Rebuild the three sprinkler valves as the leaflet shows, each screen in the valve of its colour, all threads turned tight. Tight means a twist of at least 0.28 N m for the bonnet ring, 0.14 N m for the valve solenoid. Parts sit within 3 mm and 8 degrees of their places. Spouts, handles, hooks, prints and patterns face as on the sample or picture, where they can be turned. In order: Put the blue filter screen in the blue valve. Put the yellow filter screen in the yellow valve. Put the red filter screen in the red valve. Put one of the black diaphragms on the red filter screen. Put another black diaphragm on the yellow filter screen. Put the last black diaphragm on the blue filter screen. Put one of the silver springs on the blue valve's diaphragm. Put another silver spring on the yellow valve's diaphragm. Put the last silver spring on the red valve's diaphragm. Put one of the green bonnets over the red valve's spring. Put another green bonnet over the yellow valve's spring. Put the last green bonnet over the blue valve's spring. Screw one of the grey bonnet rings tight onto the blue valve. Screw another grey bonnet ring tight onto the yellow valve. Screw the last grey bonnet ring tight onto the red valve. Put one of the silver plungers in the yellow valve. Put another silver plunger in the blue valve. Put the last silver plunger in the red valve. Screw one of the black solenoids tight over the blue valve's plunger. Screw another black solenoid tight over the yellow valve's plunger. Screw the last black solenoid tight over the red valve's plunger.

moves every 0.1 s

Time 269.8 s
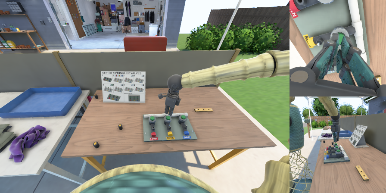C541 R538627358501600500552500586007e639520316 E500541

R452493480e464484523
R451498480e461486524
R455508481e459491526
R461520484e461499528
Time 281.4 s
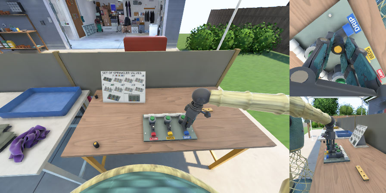C541 R572639345500600500426500433024e673555285 E500541

R500505500
R500505500
R500504500
R500500500
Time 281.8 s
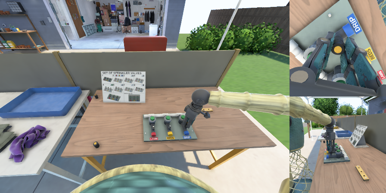C541 R572640345500600500426500433024e673556286 E500541

hold
hold
hold
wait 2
R500500500500521500500
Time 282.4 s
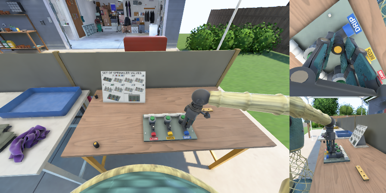C541 R572640345500600500426500433024e673556285 E500541

R500501500500543500500
R500501500500551500500e500501500
R500501500500550500500
R500501500500539500500
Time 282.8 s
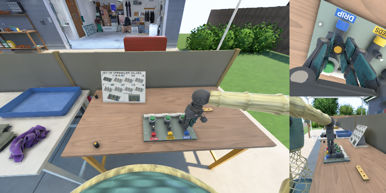C541 R572640345500600500400500496024e673555285 E500541

R500501500500526500500
R499501500500519500500
R499501500500517500500e500503501
R499501500500516500500
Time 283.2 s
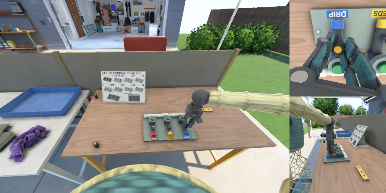C541 R572640345500600500404500529024e673555285 E500541

R499501500500516500500
R499501500500523500500
R499501500500537500500
R499501500500547500500e501502500
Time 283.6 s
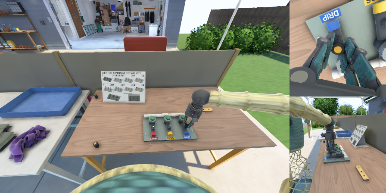C541 R572640345500600500423500563024e673554285 E500541

R499501500500550500500
R499501500500551501500
R499501500500551500500
R499501500500551500500e500501501
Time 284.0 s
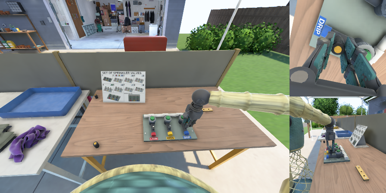C541 R572640345500600500488500599024e673554285 E500541

R499501501500551500500
R499501501500551501500
R499501501500552501500e500502499
R499501501500552500500
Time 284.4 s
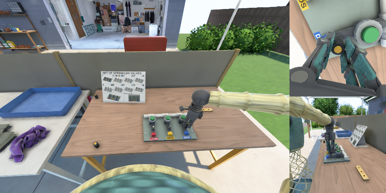C541 R572640345500600500553500585024e673555285 E500541

R499501501500551500500
R499501501500551500500e500500501
R499501501500551500500
R499501501500551501500e500502500
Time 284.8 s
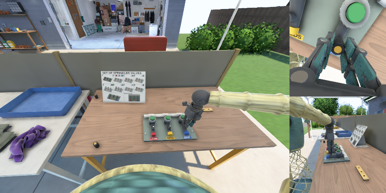C541 R572640345500600500599500514024e673554286 E500541

R499501501500551500500
R500501501500551500500
R500501501500551500500e500502500
R500501501500552500500
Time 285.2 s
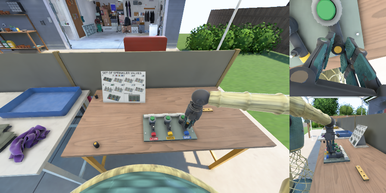C541 R572640345500600500586500448024e673554286 E500541

R500501501501551500500
R500501501500551500500e499501501
R500501501500551500500
R500501501501552500500
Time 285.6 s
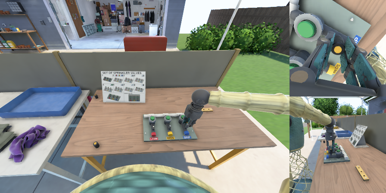C541 R572640345500600500516500401024e673554286 E500541

R500501501500543500500e499501501
R500501500500523500500
hold
hold
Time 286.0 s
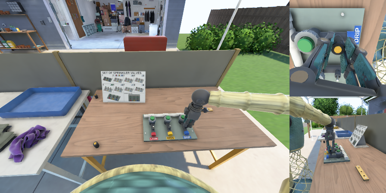C541 R572640345500600500476500403024e673554285 E500541

R500500500500500500500
hold
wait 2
R500500500500499500511
R500501500500498500500
